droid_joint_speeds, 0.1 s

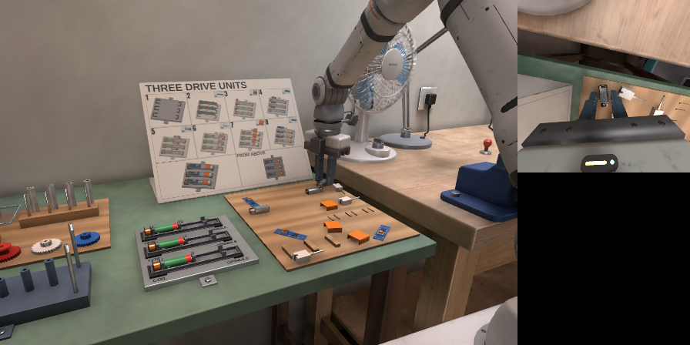R joints 2 34 96 -1 50 68, 625 -22 866, 0 -1 -100, -94 -35 0, 25. Torso joints 417. Camera -95 420 1172, 89 -32 -33, -34 -94 0

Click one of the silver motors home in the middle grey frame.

[0.01, 0.01, -0.01, 0.00, 0.00, -0.05, 0.78, 0.000]
